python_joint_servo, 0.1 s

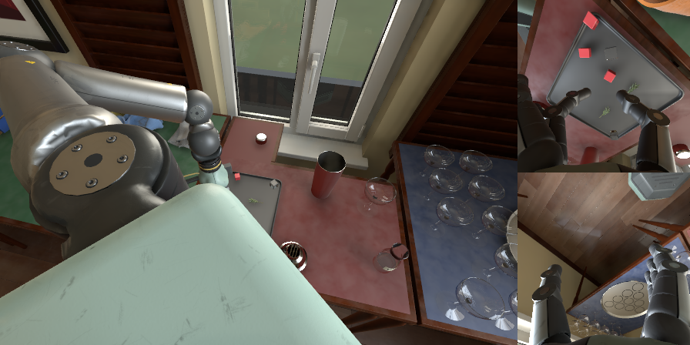R joints -11 123 0 102 -70 29 20, 423 -540 1083, 0 0 -100, 0 100 0, 126, tips 0 -75 145, 23 74 147, 0 74 147, -23 74 147. L joints 92 103 -122 129 -66 -12 3, 236 433 834, -4 -10 -99, 32 94 -11, 38, tips 0 28 145, 23 -102 129, 0 -27 147, -23 -100 132. Torso joints 761. Base. Head 52 53. Camera 98 58 1479, 37 47 -80, 79 -62 0
right.servo_j([-0.189, 2.142, -0.007, 1.781, -1.221, 0.501, 0.354])
right.gripper.move(0.126)
right.move_thumb(0.000, -0.075, 0.145)
right.move_index(0.023, 0.074, 0.147)
right.move_middle(0.000, 0.074, 0.147)
right.move_ring(-0.023, 0.074, 0.147)
left.servo_j([1.604, 1.804, -2.123, 2.246, -1.153, -0.213, 0.046])
left.gripper.move(0.038)
left.move_thumb(0.000, 0.028, 0.145)
left.move_index(0.023, -0.102, 0.129)
left.move_middle(0.000, -0.027, 0.147)
left.move_ring(-0.023, -0.100, 0.132)
torso.move(0.761)
base.move(0.000, 0.000, 0.000)
head.move(0.905, 0.929)

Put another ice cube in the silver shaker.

right.servo_j([-0.193, 2.143, -0.005, 1.779, -1.220, 0.501, 0.355])
left.servo_j([1.560, 1.914, -2.168, 2.220, -1.055, -0.228, 0.057])
left.move_index(0.023, -0.102, 0.130)
left.move_middle(0.000, -0.026, 0.147)
left.move_ring(-0.023, -0.104, 0.128)
